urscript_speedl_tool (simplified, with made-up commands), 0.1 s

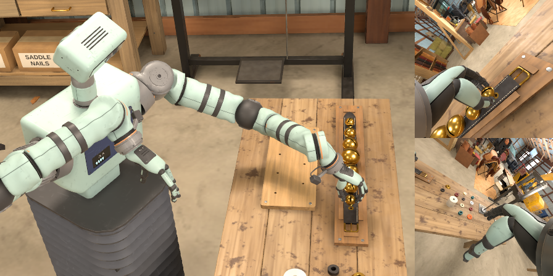R -213 945 1044, 0 100 0, 79 0 -61, 81, tips 13 -10 103, 18 89 104, 3 90 105. L 266 1265 1286, -1 100 0, -99 -1 16, 24, tips 13 -21 104, 18 -58 105, 3 -58 105. Base. Camera 2123, -7 61 79, 99 11 0

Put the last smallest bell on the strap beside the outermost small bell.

right: speedl(in_tool([0.000, 0.000, 0.000, 0.00, 0.00, 0.00]), a=5)
right: rq_move(0)
right: set_thumb([0.000, 0.000, 0.000])
right: set_index([0.000, 0.000, 0.000])
right: set_middle([0.000, 0.000, 0.000])
left: speedl(in_tool([0.001, 0.000, 0.007, 0.00, 0.00, 0.00]), a=5)
left: rq_move(226)
left: set_thumb([0.000, 0.000, 0.000])
left: set_index([0.000, 0.000, 0.000])
left: set_middle([0.000, 0.000, 0.000])
set_base([0.000, 0.000, 0.00])
